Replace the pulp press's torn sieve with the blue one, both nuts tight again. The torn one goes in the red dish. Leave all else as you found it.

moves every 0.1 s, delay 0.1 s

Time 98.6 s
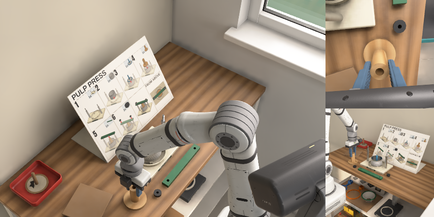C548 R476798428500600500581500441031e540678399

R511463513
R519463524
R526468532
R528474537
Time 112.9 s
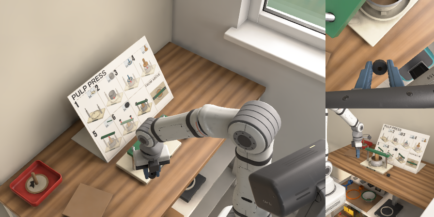C548 R490792439500600500597500523027e551676397

R475463528500482500500
R475462528500482500500
R476466527500483500500
R482485521500485500500
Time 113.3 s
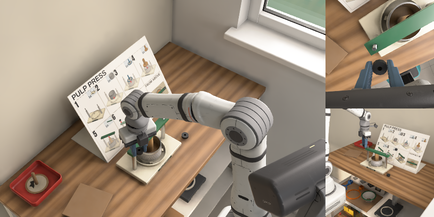C548 R478773453500600500586500552027e547677401

R489505513500489500500
R495508505500494500500
R499503501
hold
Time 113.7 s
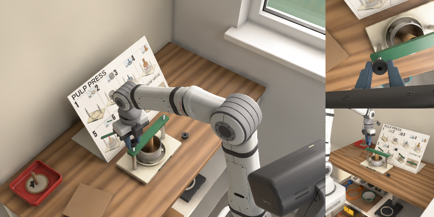C548 R474773458500600500578500563027e542679405

R500500500
R499501500
R499505500
R499509500
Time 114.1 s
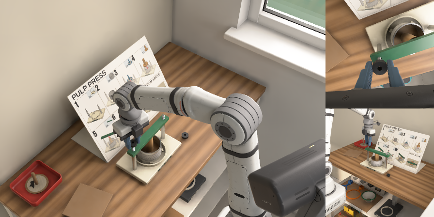C548 R474773458500600500578500563027e542679405

R499513500
R500515500500504500500
R500511500500525500500
R500503500501547500500
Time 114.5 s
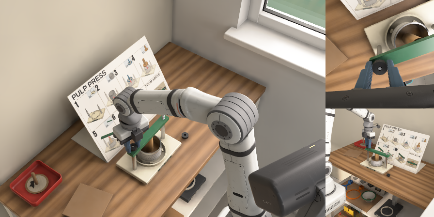C548 R474778458500600500582500557027e540679407

R499502500501557500500
R499502500501559500500
R499502500501560500500
R499502500501560500500
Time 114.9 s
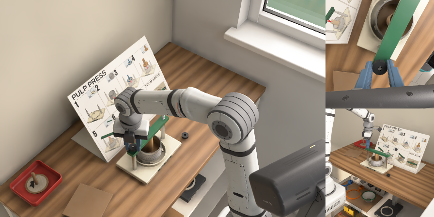C548 R474778458500600500597500477027e540679407

R499502500500560500500
R499502500500560500500
R498502500501560500500
R498502500501560500500
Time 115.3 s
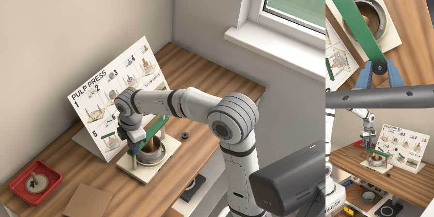C548 R474779458500600500542500409027e540679407

R498502501501560500500
R498502501501560500500
R498502501501560500500
R498502501501560500500
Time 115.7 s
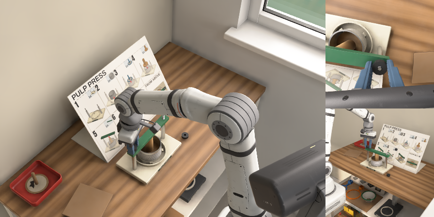C548 R474779458500600500455500411027e540679407

R498502501501560500500
R498502502501560500500
R499502502501560499500
R499502502501560499500
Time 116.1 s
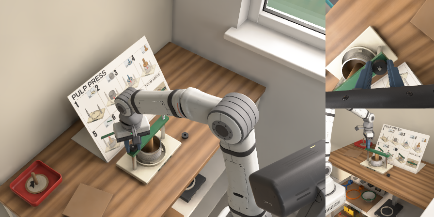C548 R474779458500600499402499479027e540679407

R499502502501560499500
R499502502501560499500
R499502502501560499500
R499502502501560500500
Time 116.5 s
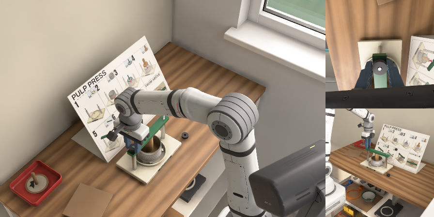C548 R474779458500600499416500554027e540679407

R500501502501560500500
R500501501501560499500
R500501501501560499500
R500501501501555500500
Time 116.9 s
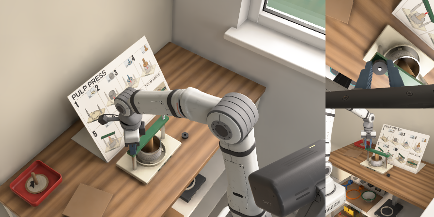C548 R474779458500600500490500600027e540679407

R500501501501535500500
hold
hold
hold
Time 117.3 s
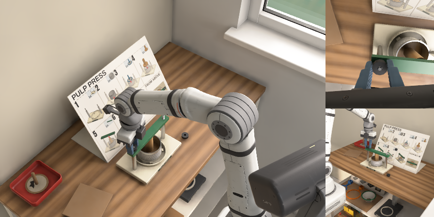C548 R474779458500600499542501591027e540679407

R500501501501501500510
R500501501501501500508
hold
hold
R500499499500486500500
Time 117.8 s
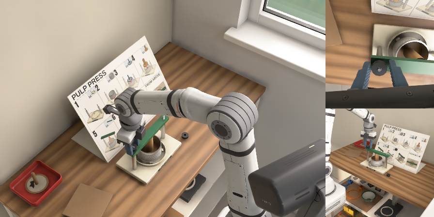C548 R474779458500600500543500590035e540679407

R500499499500462500500
R500499500500447500500
R501499500500442500500
R501499500499441500500
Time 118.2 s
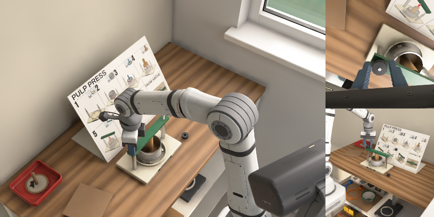C548 R474779458500600500496500600035e540679407

R501499500499440500500
R500500500500440500500
R500500500500441500500
R500500500499441500500
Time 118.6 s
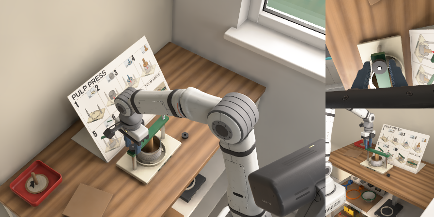C548 R474779458500600500426500568035e540679406

R500500500499441500500
R500500500500441500500
R501500500500441500500
R501500500499441500500
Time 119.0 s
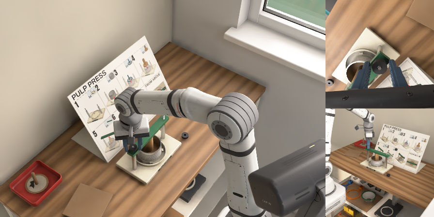C548 R474779458500600500403500474035e540679407

R500500500499441500500
R500500500500441500500
R500499500500440500500
R500499500500440500500
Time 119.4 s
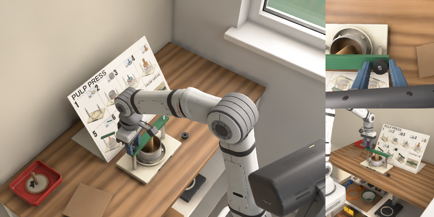C548 R474779458500600500460500409035e540679407

R500500500499441500500
R500500500499441500500
R500500500500441500500
R500500500500441501500
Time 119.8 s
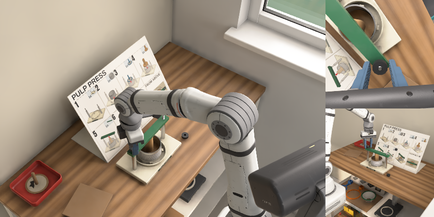C548 R474779458500600500536500407035e540679407

R500500500499441500500
R500500500500441500500
R500500500500441500500
R500499499499441500500
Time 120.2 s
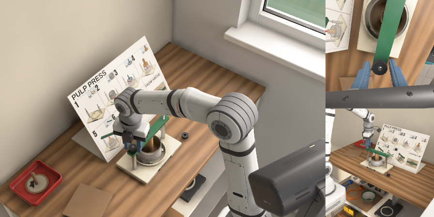C548 R474779458500600500598500481035e540679407

R500500500499440500500
R500500500500454501483
R501499500500478501500
hold
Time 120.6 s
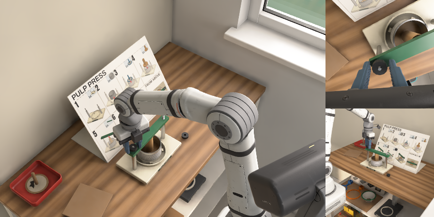C548 R474779458500600500581500559035e540679406

hold
hold
hold
R500500501500514499492
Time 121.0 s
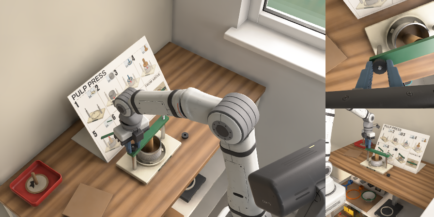C548 R474779458500600500578500563025e540679406

R500501501500537499500
R500501501501554500500
R500501501501560500500
R500501501500560499500
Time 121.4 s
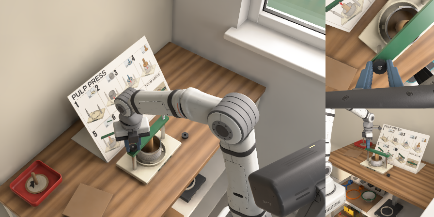C548 R474779458500600500600500509025e540679406

R501501501501560499500
R501501501501560499500
R501501501500560499500
R501501501501560499500
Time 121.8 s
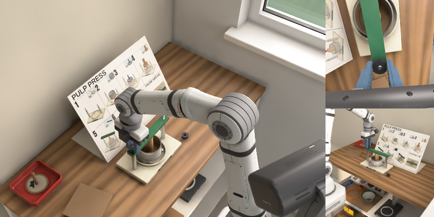C548 R474779458499600500569500428025e540679406

R501501501501560499500
R501501501500560499500
R501501500500559499500
R501501500500559499500
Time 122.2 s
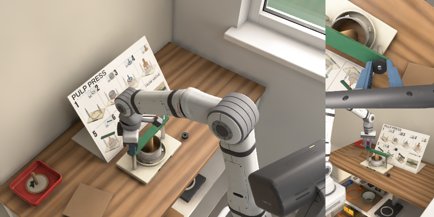C548 R474779458499600500487500401025e540679406

R501501500500560499500
R501501500500560499500
R501501500500559499500
R501501500500559499500
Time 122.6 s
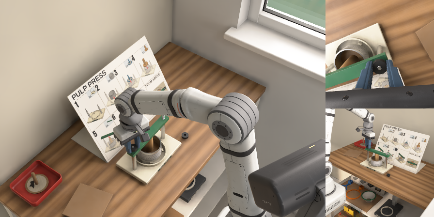C548 R474779458499600500414499449025e540679406

R501501500500559499500
R501501500500560499500
R500501500500560499500
R500501500500559499500
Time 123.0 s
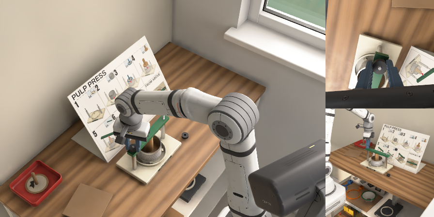C548 R474779458499600500406499535025e540679406

R500501500500559499500
R500501500500559499500
R500501500500559499500
R500501500500559499500
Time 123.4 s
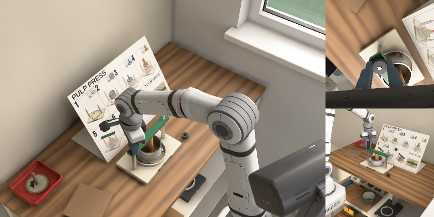C548 R474779458499600500468500595025e540679406

R500501500500560499500
R500500500500546499500
R500500500500522499500
hold
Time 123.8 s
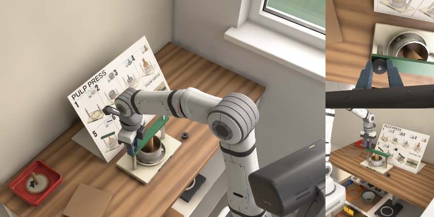C548 R474779458500600500541500591025e540679406

hold
R500500501500500500510
hold
hold
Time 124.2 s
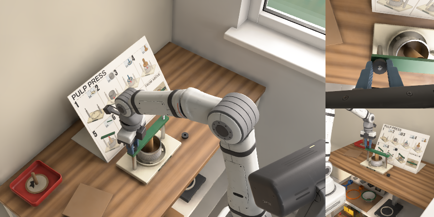C548 R474779458499600500543500591027e540679406

hold
R500500499500496500500
R500500499500475500500
R500500500500453500500
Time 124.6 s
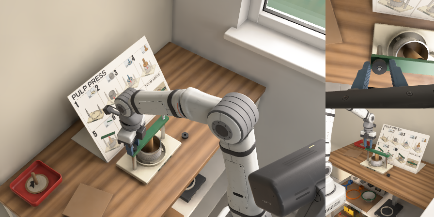C548 R474779458500600500536500593035e540679407

R500500500500443500500
R500500500500441500500
R500500500499441500500
R500500500499441500500
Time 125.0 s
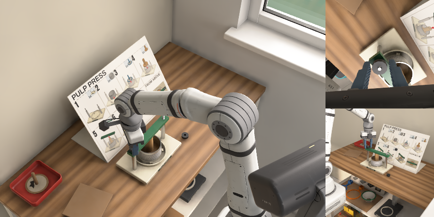C548 R474779458500600500453500588035e540679406

R500500500500440500500
R501499500500440500500
R501499500499441500500
R500500500499441500500
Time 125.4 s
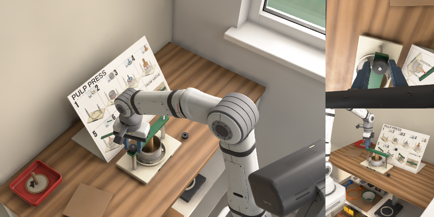C548 R474779458500600500402500518035e540679406

R499500500500441500500
R500500500500441500500
R500500500499441500500
R500500500499441500500
